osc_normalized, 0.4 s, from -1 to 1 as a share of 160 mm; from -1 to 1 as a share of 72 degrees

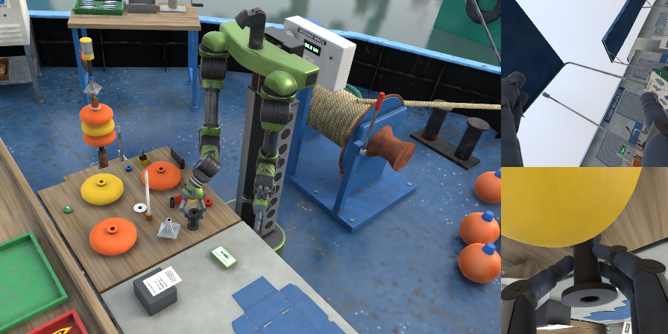R 489 235 850, 21 37 -90, -87 49 0, 18, tips 0 -18 144, 12 17 146, -12 17 147. L 402 525 1098, 59 55 58, 43 40 -81, 126, tips 0 75 145, 12 -74 147, -12 -74 147. Base. Camera 1215 1292 2178, -54 -56 -63, -77 63 10

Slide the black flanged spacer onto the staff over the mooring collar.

[0.004, -0.002, 0.077, 0.000, 0.000, 0.000, 0.95, 0.000, 0.000, 0.000, 0.000, 0.000, 0.000, 0.000, -0.008, -0.002, 0.000, 0.000, 0.000, 0.000, 0.000, 0.000, -1.00, 0.000, 0.000, 0.000, 0.000, 0.000, 0.000, 0.000, 0.000, 0.000, 0.000, 0.000, 0.000]
